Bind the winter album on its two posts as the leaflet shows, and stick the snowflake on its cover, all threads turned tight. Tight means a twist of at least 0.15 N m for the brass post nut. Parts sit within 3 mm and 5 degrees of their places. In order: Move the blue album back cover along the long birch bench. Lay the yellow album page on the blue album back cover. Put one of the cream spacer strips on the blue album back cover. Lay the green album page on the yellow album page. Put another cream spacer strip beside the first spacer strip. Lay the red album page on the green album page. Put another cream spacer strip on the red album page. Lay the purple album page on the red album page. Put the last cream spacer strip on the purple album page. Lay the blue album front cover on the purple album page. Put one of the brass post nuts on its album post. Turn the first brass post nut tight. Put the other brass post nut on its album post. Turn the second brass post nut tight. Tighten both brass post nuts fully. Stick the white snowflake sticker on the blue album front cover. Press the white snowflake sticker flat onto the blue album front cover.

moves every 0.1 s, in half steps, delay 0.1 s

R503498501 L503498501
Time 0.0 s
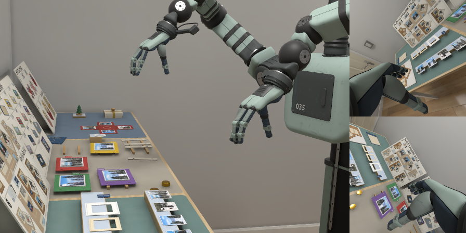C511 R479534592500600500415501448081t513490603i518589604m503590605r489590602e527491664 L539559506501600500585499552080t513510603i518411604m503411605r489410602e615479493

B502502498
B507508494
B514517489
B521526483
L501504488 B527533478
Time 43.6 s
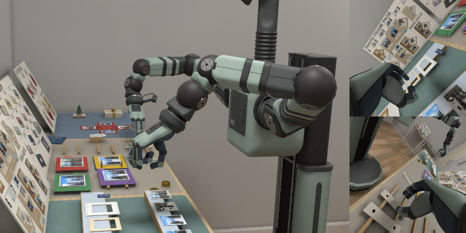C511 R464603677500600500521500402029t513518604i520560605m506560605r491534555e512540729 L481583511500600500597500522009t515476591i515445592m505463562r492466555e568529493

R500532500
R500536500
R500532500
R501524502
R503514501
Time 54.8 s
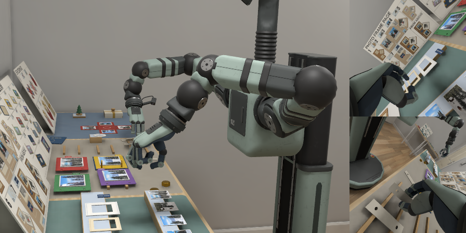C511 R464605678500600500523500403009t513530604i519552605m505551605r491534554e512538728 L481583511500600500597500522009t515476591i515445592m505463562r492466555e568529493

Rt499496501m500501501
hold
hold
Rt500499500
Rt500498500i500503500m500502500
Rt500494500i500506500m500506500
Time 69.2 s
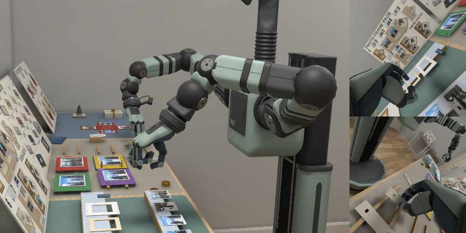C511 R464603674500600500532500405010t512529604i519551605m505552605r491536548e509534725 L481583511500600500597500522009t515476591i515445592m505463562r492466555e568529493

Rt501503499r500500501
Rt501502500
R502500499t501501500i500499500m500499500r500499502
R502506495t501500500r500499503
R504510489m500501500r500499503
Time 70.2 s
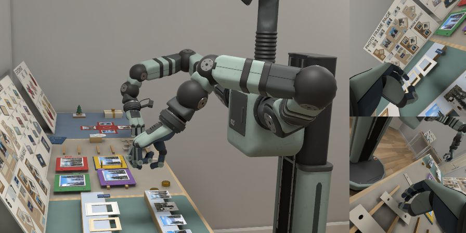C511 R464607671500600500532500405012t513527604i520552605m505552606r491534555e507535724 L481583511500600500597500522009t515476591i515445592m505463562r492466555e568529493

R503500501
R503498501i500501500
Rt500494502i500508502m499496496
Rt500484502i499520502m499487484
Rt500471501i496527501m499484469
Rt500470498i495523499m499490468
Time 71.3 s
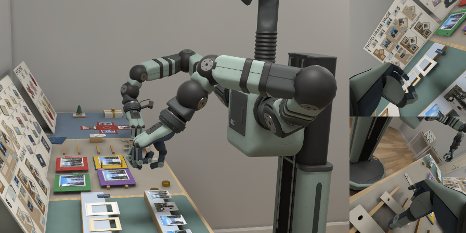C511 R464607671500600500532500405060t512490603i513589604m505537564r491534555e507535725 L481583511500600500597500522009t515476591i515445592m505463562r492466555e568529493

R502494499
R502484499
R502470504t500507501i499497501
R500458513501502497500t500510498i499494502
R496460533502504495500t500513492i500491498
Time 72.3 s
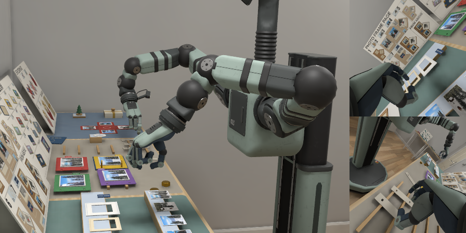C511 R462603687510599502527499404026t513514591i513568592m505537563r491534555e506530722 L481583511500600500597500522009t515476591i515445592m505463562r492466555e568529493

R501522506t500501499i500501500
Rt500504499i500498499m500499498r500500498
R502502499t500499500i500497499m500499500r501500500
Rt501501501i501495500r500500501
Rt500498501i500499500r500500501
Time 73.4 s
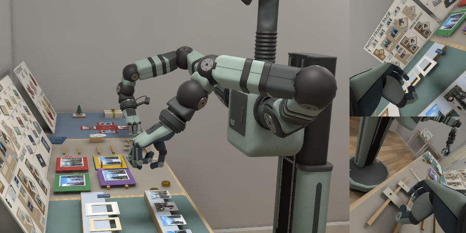C511 R462609688510599503527500404017t514518590i514560591m505536562r492534555e505533722 L481583511500600500597500522009t515476591i515445592m505463562r492466555e568529493

R503524501
R503518501
hold
hold
R502498499t500502500i500498500
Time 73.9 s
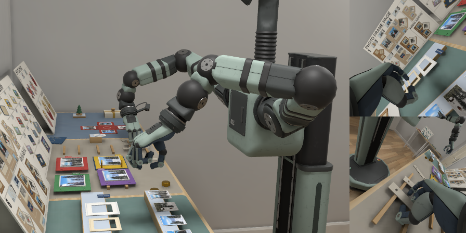C511 R462614688510599503526500403018t514518591i514560592m505536562r492534556e505535722 L481583511500600500597500522009t515476591i515445592m505463562r492466555e568529493

Rt501505500i501495500
Ri501495500
Ri501495500
Rt500502500i500495500
Rt500502500i500495500
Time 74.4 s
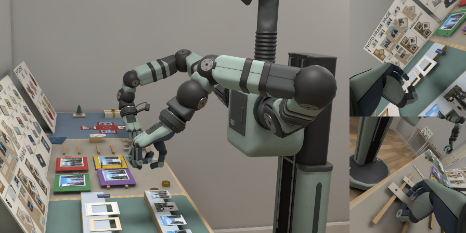C511 R462614688510599503526500403010t515523591i515554592m505536562r492534556e505535722 L481583511500600500597500522009t515476591i515445592m505463562r492466555e568529493

Rt500502500
Rt500500499i501498499r500500499
Rt500501499i501497498m500500498r500500497
Rm500500497
Rt500504499i500496499
Ri500496499m500500497r500500498
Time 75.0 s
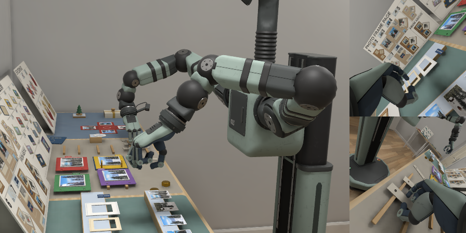C511 R462614688510599503526500403008t514524591i515552591m505536560r492534553e505535722 L481583511500600500597500522009t515476591i515445592m505463562r492466555e568529493

Rm500500497r500500498
Rr500500498
hold
hold
R502498499m500501499r500501499
R502494499499500498500
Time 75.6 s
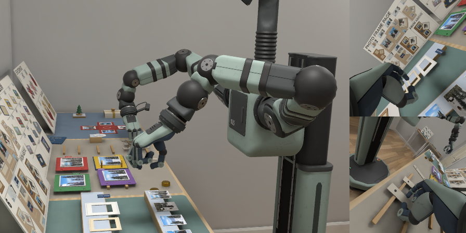C511 R462614688510599503526500403008t514524591i515551592m505537556r492534550e505535722 L481583511500600500597500522009t515476591i515445592m505463562r492466555e568529493

R500488500
R501482502
R503478501
R504476498
R502476499
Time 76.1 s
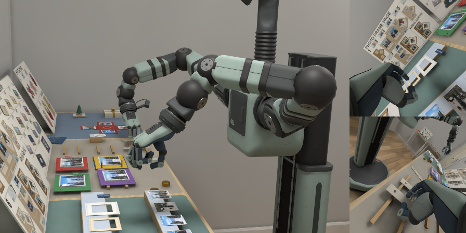C511 R462610688510599502526500403008t514524591i515551592m505537556r492535550e505533722 L481583511500600500597500522009t515476591i515445592m505463562r492466555e568529493

R502476499
R502484499
hold
hold
hold
R501486497e496500497
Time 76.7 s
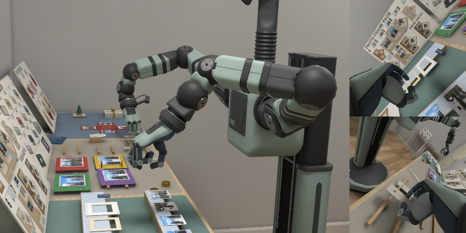C511 R461607688511599502526500403008t514524591i515551592m505537556r492535550e506531722 L481583511500600500597500522009t515476591i515445592m505463562r492466555e568529493

R500476491e496496495
R493478468502500499500e488494488
R485486441
R477494415501502497500
R474496404
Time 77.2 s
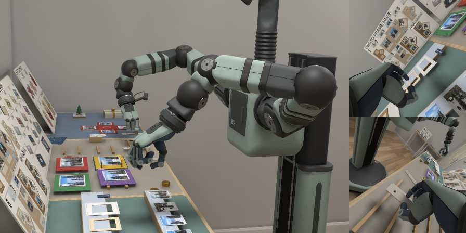C511 R459603679511599504526501403008t514524591i515551592m505537556r492535550e502530718 L481583511500600500597500522009t515476591i515445592m505463562r492466555e568529493

R471498398500502500500
R471500398500504500500
R471500398499504498500
R471498398
R471498398500502500500
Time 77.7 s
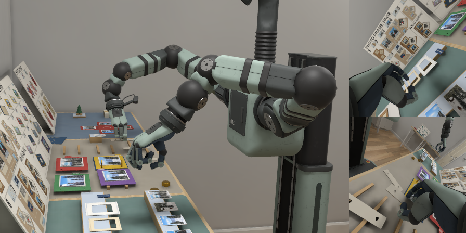C511 R451603652513599504524501403008t514524591i515551592m505537556r492535550e490530705 L481583511500600500597500522009t515476591i515445592m505463562r492466555e568529493

R471500398500502500500
R471500398500502500500
R472500400499502498500e459518420
R472498400501504497500e463520413
R473500402
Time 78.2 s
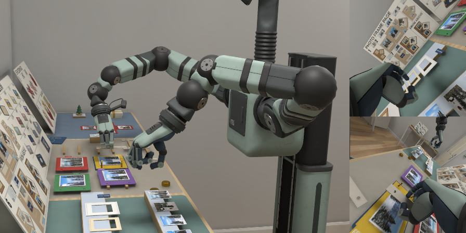C511 R443603626515599504522501402008t514524591i515551592m505537556r492535550e479533685 L481583511500600500597500522009t515476591i515445592m505463562r492466555e568529493

R476502412500502500500
R481506427t501503498
R487514455
R496522482
R502516499
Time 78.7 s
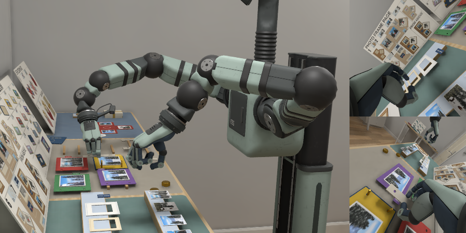C511 R438605607516599505521502402008t515524591i515551592m505537556r492535550e476537669 L481583510500600500597500522009t515476591i515445592m505463562r492466555e568529493

R502506504
hold
hold
hold
hold
R502498504
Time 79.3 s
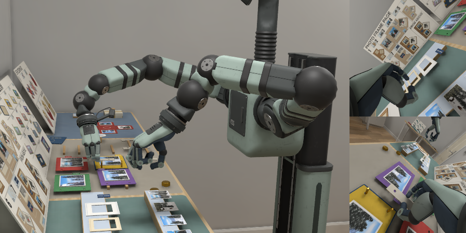C511 R438607607516599505521501402008t515524591i515551592m505537556r492535550e475538669 L481583511500600500597500522009t515476591i515445592m505463562r492466555e568529493

hold
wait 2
R511498510
R521498516
R531498523499500503500
R534498524
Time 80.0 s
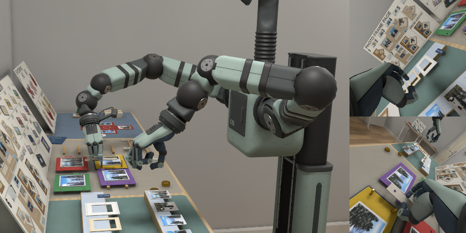C511 R441607609515599505521502402008t515524591i515551592m505537556r492535550e476536675 L481583510500600500597500522009t515476591i515445592m505463562r492466555e568529493

R533498522499498503500
R526500518
R516500510
hold
hold
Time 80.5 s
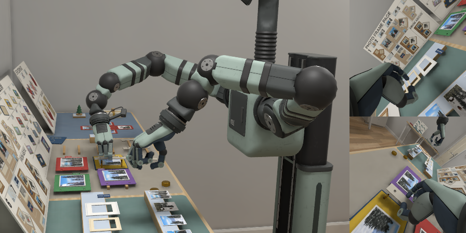C511 R446607613514599504522501402008t515524591i515551592m505537556r492535550e478535681 L481583511500600500597500522009t515476591i515445592m505463562r492466555e568529493

R504500509
R505500515
R504502518
R504506513
R503510507
R502512504
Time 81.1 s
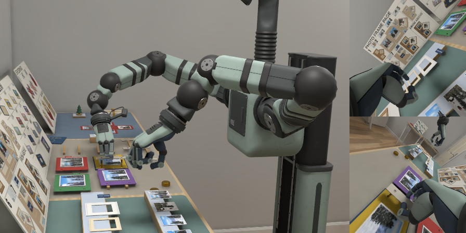C511 R447608616514599504522501402008t515524591i515551592m505537556r492535550e478536684 L481583511500600500597500522009t515476591i515445592m505463562r492466555e568529493

R501512502
R501510502
R503506501
hold
hold
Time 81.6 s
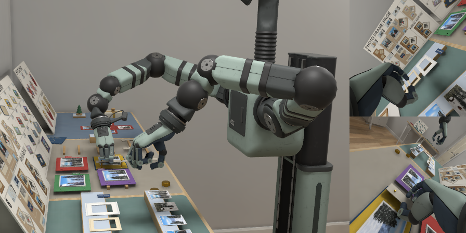C511 R447610616514599505522501402008t515524591i515551592m505537556r492535550e478537684 L481583511500600500597500522009t515476591i515445592m505463562r492466555e568529493

hold
R501504502
R501510502
R501512502e495516498
R501512502i500498499
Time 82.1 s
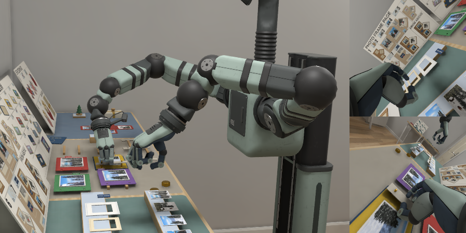C511 R447612616514599505522501402008t515524591i515551592m505537556r492535550e477538683 L481583511500600500597500522009t515476591i515445592m505463562r492466555e568529493

Rt500501500i500499500
Rt500499500i500501500
R503498501
Rt500499500i500501500
Rt499496500i499505500m500500503r500499502
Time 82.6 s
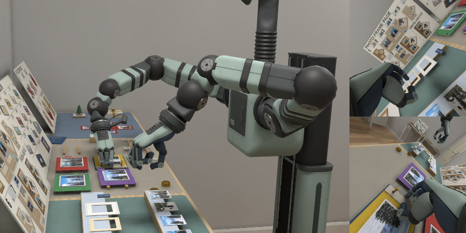C511 R447613616514599505522501402010t515523591i515552592m505537556r492535550e477539684 L481583511500600500597500522009t515476591i515445592m505463562r492466555e568529493

Rt499493501i499508500m500499504r500499504
Rt499496500m500500504r500499504
Rt500499499m500500503r500500503
Rm500500502r500500502
Rm500500502
hold
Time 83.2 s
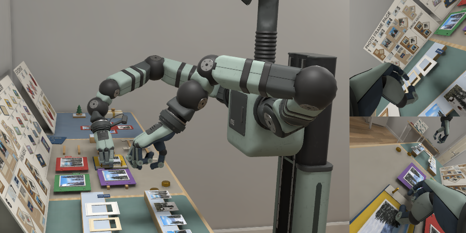C511 R447613616514599505522501402018t514518590i514560592m505537562r492534555e477539684 L481583511500600500597500522009t515476591i515445592m505463562r492466555e568529493

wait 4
R501496502
R501486502
R503470501
R503450501
R503438501
R503444501
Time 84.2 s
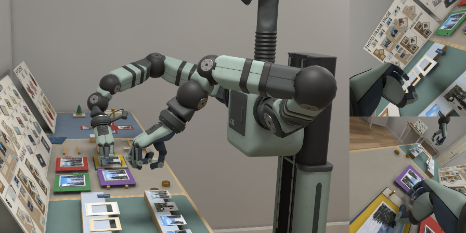C511 R447606616514599504522501402018t514518590i514560592m505537562r492534555e479534684 L481583511500600500597500522009t515476591i515445592m505463562r492466555e568529493

R504460503
R502478504
hold
hold
hold
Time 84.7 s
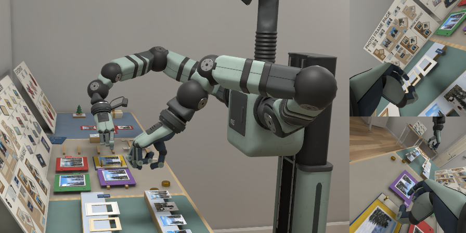C511 R447599616514599505522501402018t514518590i514560592m505537562r492534555e480531684 L481583511500600500597500522009t515476591i515445592m505463562r492466555e568529493

Rt500499502i500502501m500500501
Rt500491508i499513504m499502510r500500505
Rt500476511i501532504m498522529r498508525
Rt499462504i503541499m498555532r497540541
Rt498461492i505535493m499567517r496569529
Rm500549501r498568507
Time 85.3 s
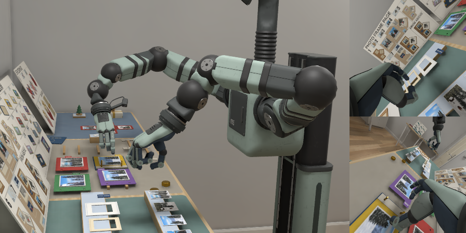C511 R447599616514599505522501402081t513482599i516602594m503584599r488568597e480531684 L481583511500600500597500522009t515476591i515445592m505463562r492466555e568529493

Rt500487491m500523494r501537494
Rm500510495r502515492
Rt500497497r502506496
R501498497500502500500t500505503i500497502m500498503r501497503
R497498495500508500500t500509507i500494505m500492507r500493506
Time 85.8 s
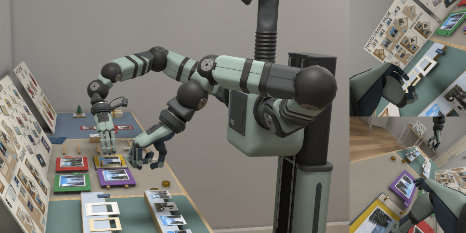C511 R447599616514599505521501402081t513470590i518609590m503609592r490609589e480531684 L481583511500600500597500522009t515476591i515445592m505463562r492466555e568529493

R494498487499516503500t500511508i500491507m500489508
R491498480499522503500i500491507m500495504r500496503
R489500472499530503500i500496503m500496502r500496503
R486500467498536505500t500499500i500501500m500499500r500497502
R484500466498538505500t500497498i500498501m500497502
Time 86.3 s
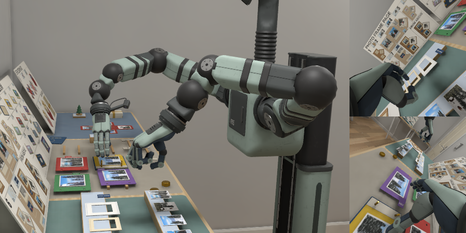C511 R444599609512599501498501400081t513480598i518600598m503599599r490600597e479533685 L481583511500600500597500522009t515476591i515445592m505463562r492466555e568529493

R483498464498538505500i500498501m500499501
R483498464500540504500t500501501m500500501e493512486
R485498463500540504500t500503502i500499501
R483498464500538504500t500501501
R483498464501538506500t500501500m500499500
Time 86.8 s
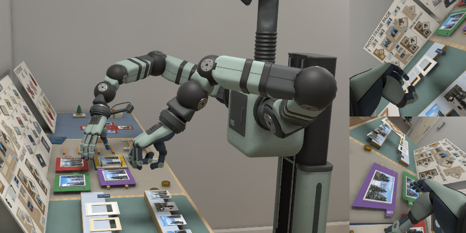C511 R439599599508600498464501407081t513480598i518598599m503599600r490599597e478535681 L481583511500600500597500522009t515476591i515445592m505463562r492466555e568529493

R484500466503538505500m500500499
R485498463502540504500
R483498464500540504500m500501500
R483498464501540506500
R483500464503538505500
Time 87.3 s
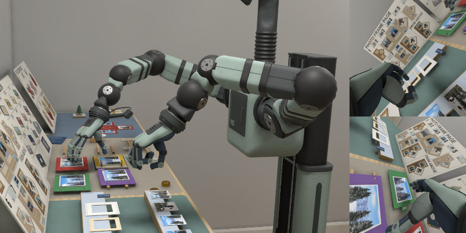C511 R434599589503600497433500426081t513481598i518598599m503599600r490599597e477533670 L481583510500600500597500522009t515476591i515445592m505463562r492466555e568529493

R483498464502538504500
R485498463502540504500
R485498463504540503500e506508424
R483498464504538503500
R483500464504538503500
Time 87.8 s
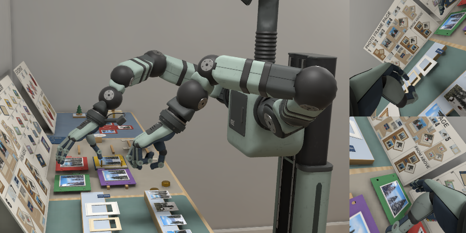C511 R429599579500600499411500453081t513481598i518598599m503599600r490599597e478534651 L481583510500600500597500522009t515476591i515445592m505463562r492466555e568529493

R484498466504538505500
R485500469504534503500
R490508478504526503500
R495520489501514502500
R499522498
